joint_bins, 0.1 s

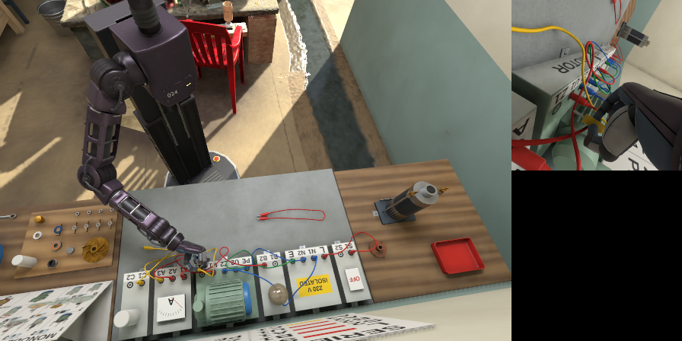R joints 12 44 -31 80 34 1 -67, 574 -307 112, 86 -39 -32, 40 92 -3, 1, tips 16 28 91, 15 45 93, 5 38 52, -9 36 47, -18 35 42. Torso joints 788. Base. Camera 738 -250 1026, -32 33 -89, 67 74 3

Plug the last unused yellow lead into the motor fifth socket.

127 127 128 126 127 131 127 0 128 128 128 128 128 128 128 128 128 128 128 128 128 128 128 128 128 128 128
